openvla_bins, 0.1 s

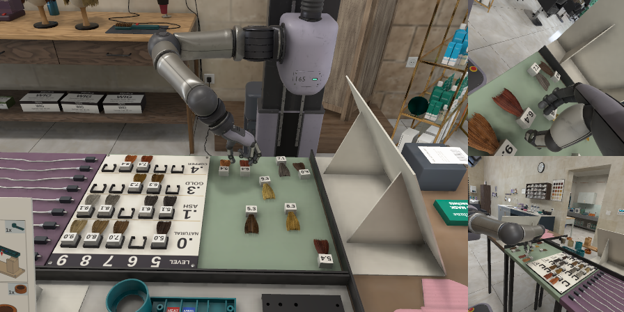R 22 11 888, -2 81 58, 100 3 -1, 34, tips 13 16 105, 20 62 105, 6 62 105, -8 34 55. Base. Camera 1433, 1 -82 -58

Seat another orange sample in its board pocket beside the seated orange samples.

128 128 128 128 128 128 109 128 128 128 128 128 128 128 128 128 128 128 128 128 128 128
